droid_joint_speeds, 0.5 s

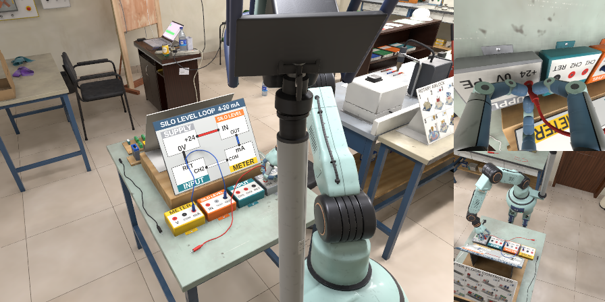R joints 28 41 99 41 41 -120, 486 -161 60, 18 33 -93, 47 80 37, 12, tips 0 -12 131, 14 6 132, -14 6 131. Torso joints 290. Base. Camera -372 534 907, 73 -42 -54, -52 -86 -2

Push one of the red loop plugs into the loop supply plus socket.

[-0.24, -0.14, -0.02, -0.88, -0.10, 0.97, 0.95, 0.000, 0.003, 0.004, -0.010, -0.003, 0.002, 0.008, -0.003, 0.002, 0.000, 0.000, 0.000, 0.000]
